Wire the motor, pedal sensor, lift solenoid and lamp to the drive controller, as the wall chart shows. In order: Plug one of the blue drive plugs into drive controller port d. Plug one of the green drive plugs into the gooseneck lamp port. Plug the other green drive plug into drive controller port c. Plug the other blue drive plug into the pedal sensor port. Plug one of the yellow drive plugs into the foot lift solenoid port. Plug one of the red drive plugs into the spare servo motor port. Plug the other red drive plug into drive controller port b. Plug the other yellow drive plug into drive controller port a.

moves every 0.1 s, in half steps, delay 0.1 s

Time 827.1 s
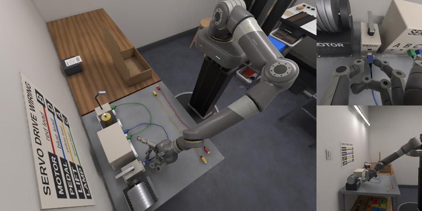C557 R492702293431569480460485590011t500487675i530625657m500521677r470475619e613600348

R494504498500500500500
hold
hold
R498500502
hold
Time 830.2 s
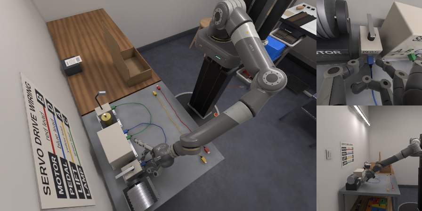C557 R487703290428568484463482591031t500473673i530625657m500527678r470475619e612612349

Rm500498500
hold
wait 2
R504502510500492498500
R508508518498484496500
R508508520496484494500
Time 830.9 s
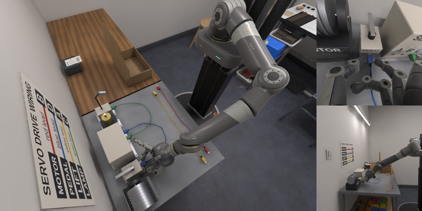C557 R488704292429568481459482589028t500473675i530625657m500525678r470475619e611609348

R508508520498486494500
R510502512498488496500
R508498502498492498500
hold
hold
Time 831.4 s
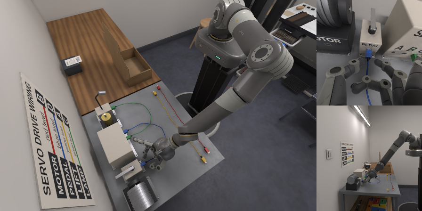C557 R490705295434570472449485585028t500473675i530625657m500525678r470475619e591581345

hold
hold
hold
hold
R498500500
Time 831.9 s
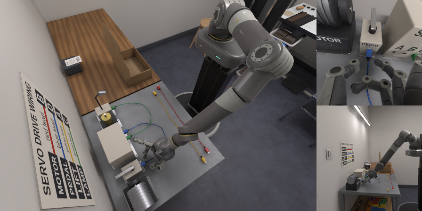C557 R490705295434570472449485585028t500473675i530625657m500525678r470475619e591580345

hold
hold
hold
Rt500510501m500492502
hold
Rt500508500m500491500
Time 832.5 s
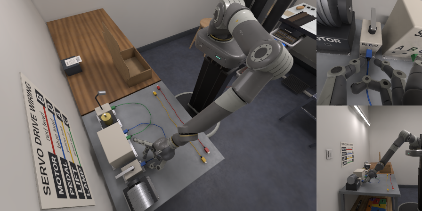C557 R490705295434570472449485585021t500477676i530625657m500521679r470475619e590580345

Rm500491499
hold
Rm500496499
hold
hold
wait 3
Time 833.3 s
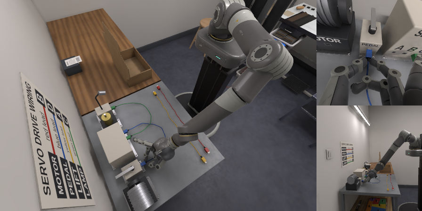C557 R490705295434570472449485585005t500483676i530625657m500511678r470475619e590580345

hold
R502500500
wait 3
R494498498
R490498496
R490498494
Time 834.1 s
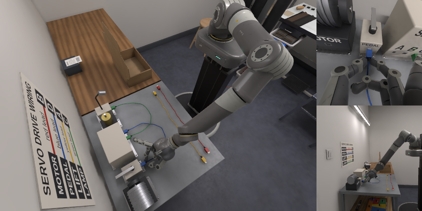C557 R490705294434570472449485585005t500483676i530625657m500511678r470475619e591581345

R486496492t500501500
R482494490m500500501
R480494488t500502501
R478496488m500500502
R480496488
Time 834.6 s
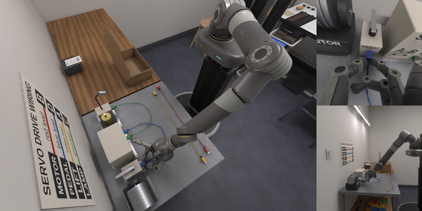C557 R488705294434570473449485585005t500483676i530625657m500511678r470475619e590582344

R480496488t500501500m500498501
R480498488
hold
R484496492
R496496498
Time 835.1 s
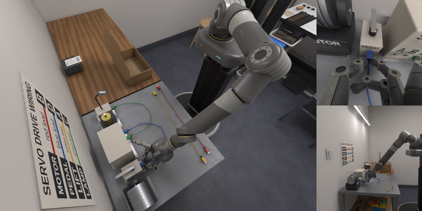C557 R488705293435571473449485585004t500484676i530625657m500512679r470475619e591583344

R508496506
R508498506t500499499m500499498
Rm500499497
Rm500500499
hold
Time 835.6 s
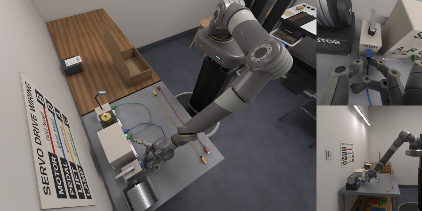C557 R489704294434570472449485585003t500483676i530625657m500510678r470475619e590580345

hold
hold
Rt500490500m500509500
Rm500509499
Rt500492500m500509500
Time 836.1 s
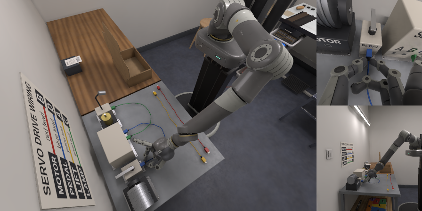C557 R489705294434570472449485585008t500481676i530625657m500512678r470475619e590580345

Rm500508500
hold
hold
hold
hold
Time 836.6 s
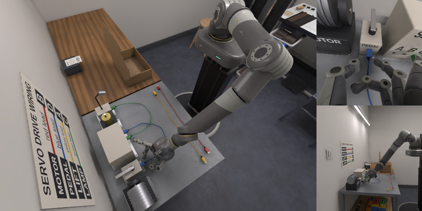C557 R489705294434570472449485585028t500473676i530625657m500524678r470475619e590580345

hold
R510486508
R520472518500502500500
R528460542500510500500
R530460564500518498500
R522472572498526498500
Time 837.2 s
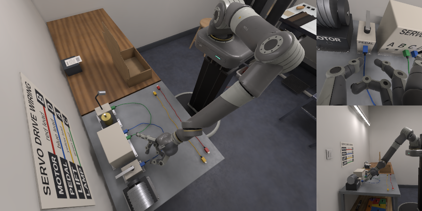C557 R494698301433570475453486587028t500473676i530625657m500524678r470475619e595574346

R512486574498532500500
R508494570498532500500e642612520
R508492566496534500500e610608526
R500498578498536500500
R500498578498536502500
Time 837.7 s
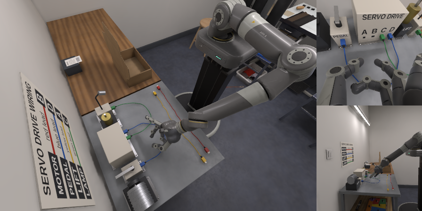C557 R497695321430571494480489597028t500473676i530625657m500524678r470475619e622588350

R502500576498536502500
R502500576498536500500
R500500576498536500500
R500500576498536500500
R502502576498536500500
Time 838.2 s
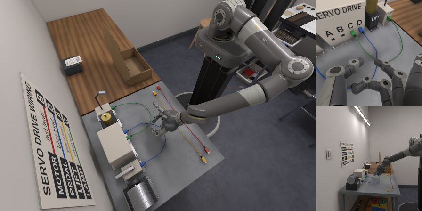C557 R498695343431571515514492599028t500473676i530625657m500524678r470475619e632604356

R502502576498536502500
R502502576498536502500
R502500574498534500500
R500500576498534500500
R500500576498536500500
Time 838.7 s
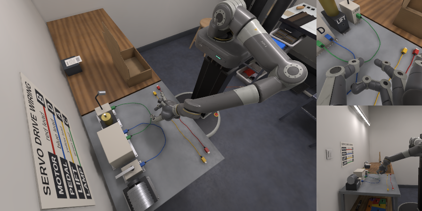C557 R498695364439571535546496589028t500473676i530625657m500524678r470475619e632610356

R500500576500536502500
R500500574500536502500
R500500574498534502500
R500502576498534502500
R500508582498532502500
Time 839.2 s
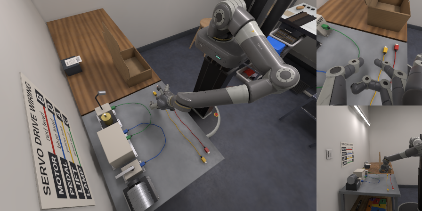C557 R499695385452571552573499569028t500473676i530625657m500524678r470475619e626613354

R502516588498528500500
R504524582500518500500
R504530566
R504528546e486508498
R502522526
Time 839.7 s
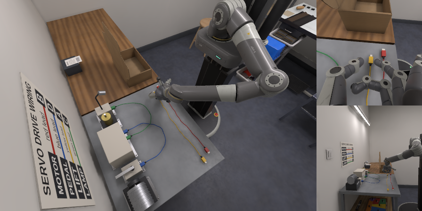C557 R499701407461571559583500555028t500473676i530625657m500524678r470475619e618617352

R500512512
R500504506
hold
hold
hold
R500512500500506500500e486496494
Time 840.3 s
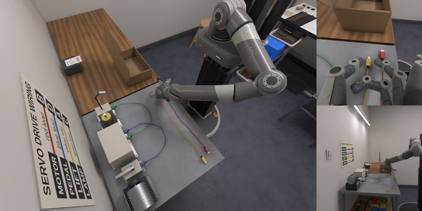C557 R500703409461571559583500555028t500473676i530625657m500524678r470475619e617617352

R500524498500510500500e472494490
R500530498e478500494
R500528500e482496494
R502520500
R500512498
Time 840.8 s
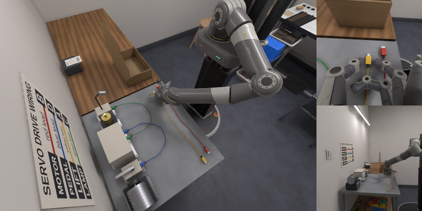C557 R500710409464571561586500551028t500473676i530625657m500524678r470475619e612617350

R500506500
hold
hold
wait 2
Rt500510500m500485496
hold
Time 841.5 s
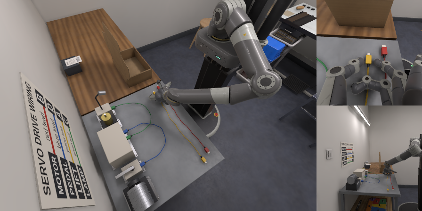C557 R500711409464571561586500552027t500473676i530625657m500524678r470475619e611617350

Rm500485496
Rt500507500m500486495
Rt500511499m500485494
Rt500515497
Rt500519495
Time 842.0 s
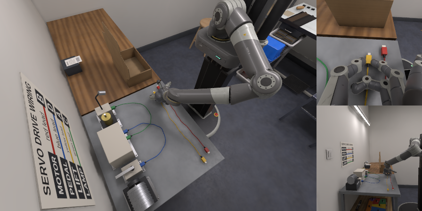C557 R500710409463571561586500552011t500479678i530625657m500514676r470475619e612617350

Rt500521492
Rt500522490
hold
hold
hold
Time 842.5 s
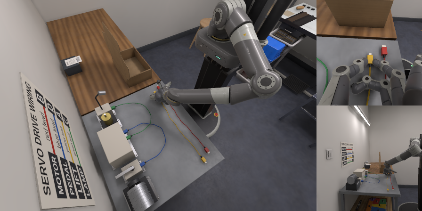C557 R500710409464571561586500552011t500485676i530625657m500519677r470475619e612617350

R502482496
R504464490500496500500
R500448480500484498500
R492442470502472498500
R482454464504466498500
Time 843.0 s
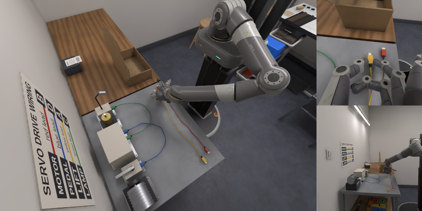C557 R500702405459571557581499559011t500486676i530625657m500521678r470475619e614611350

R474470462504464498500
R466482460502464498500
R464488462502464498500
R464496460504464500500
R464500462502464500500
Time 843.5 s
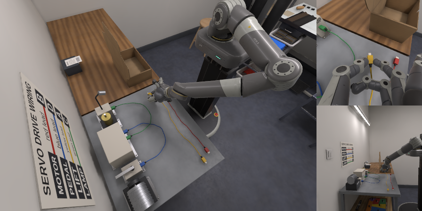C557 R491695394444571543556495582011t500487675i530625657m500521678r470475619e615599348

R474500472502474500500
R484498486502486500500
R490500490500490500500
R492500488498490500500
R490500492500490500500e450444496
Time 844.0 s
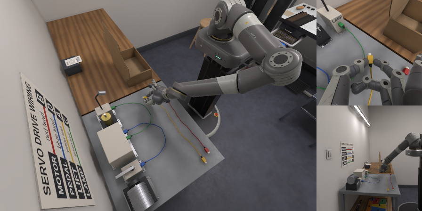C557 R485695388437570533540493591011t500487675i530625657m500521678r470475619e607589346

R490498500504494500500e448444498
R492498496504494500500e440440502
R486502478500486500500e420434508
R472502470500476498500e406432514
R462500460500466498500e396436520
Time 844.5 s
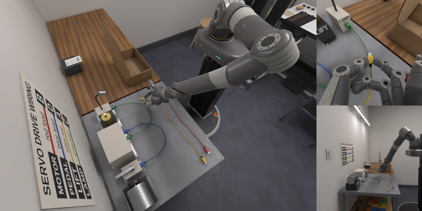C557 R482695385434570527530491595011t500487675i530625657m500521678r470475619e590573346

R460500458500462500500e402448524
R460500460502462500500
R460500462502462500500
R458500464502462500500
R458504464504464500500
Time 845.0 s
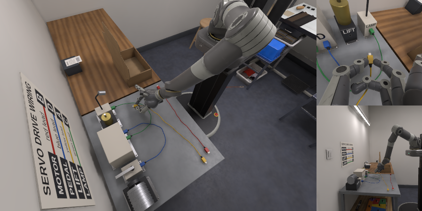C557 R471695373428569504495489599011t500487675i530625657m500521678r470475619e567561351

R456506464504464500500
R456510466502462500500
R452516468502466500500
R446524468502476500500e450526514
R450528468500486500500e464534506
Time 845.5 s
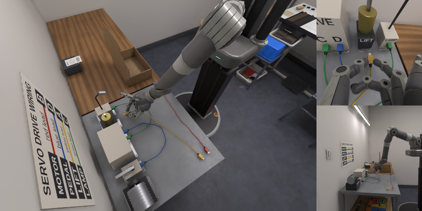C557 R458698362430569484464485592011t500487675i530625657m500521678r470475619e548561358

R464522476e474528504
R478516488e486518502
Re492510502
hold
hold
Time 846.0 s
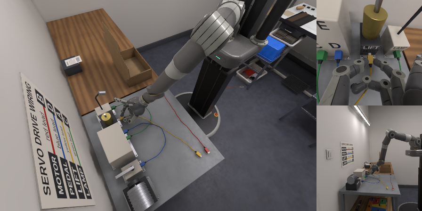C557 R451703358431569481460485591011t500487675i530625657m500521678r470475619e543567359

R500500500
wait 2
R496500500502500502500
R494500498504500502500
R494500496504500502500
R494500496
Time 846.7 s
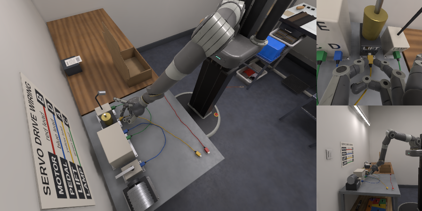C557 R450703357430569481460484590011t500487675i530625657m500521678r470475619e543568358

R494500496502500502500
R492500496
R492500496
R490500494
R488500494
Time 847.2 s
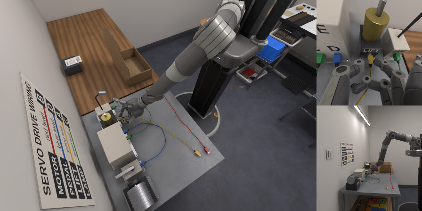C557 R449703356429568483461482590011t500487675i530625657m500521678r470475619e544569357

R488500492
hold
hold
R494500496
R498500500
hold
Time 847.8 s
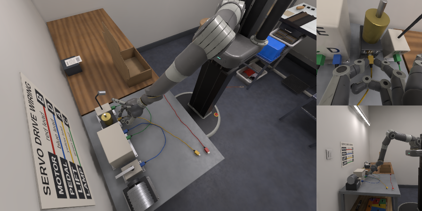C557 R448703356429569483461482590011t500488675i530625657m500522678r470475619e544569357

hold
R498500498t500487500m500502500
Rt500486499m500504500
Rt500488497m500506500
Rt500489499m500504500
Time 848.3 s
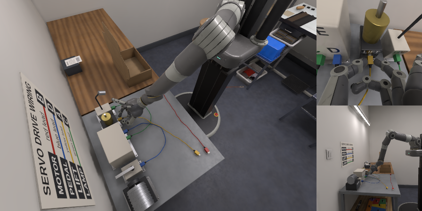C557 R448703356429568483461482590019t500481674i530625657m500523678r470475619e544569357

Rt500495502m500500501
Rt500498503m500498500
Rt500501502
hold
Rm500499500
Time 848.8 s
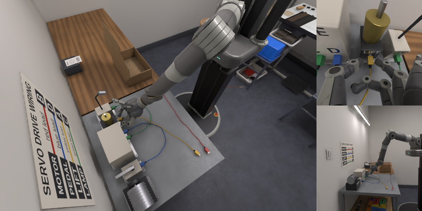C557 R448703356429568483460482590029t500473675i530625657m500525678r470475619e544569357

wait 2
R506504510500494498500
R512508518498486496500
R512508522496484496500
R512508520496484496500
R510504510
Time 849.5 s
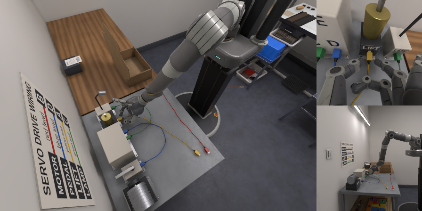C557 R450704359432569477453484587028t500473675i530625657m500525678r470475619e538567361

R504502504498496498500
R500500500
hold
hold
hold
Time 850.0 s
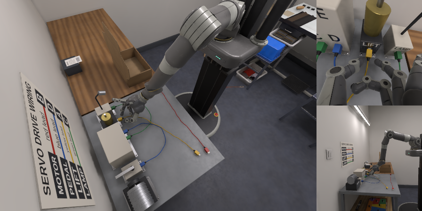C557 R451705360434570472449486585028t500473675i530625657m500525678r470475619e534566364

Rt500510501m500491501
hold
Rt500508500m500490500
Rm500492499
hold
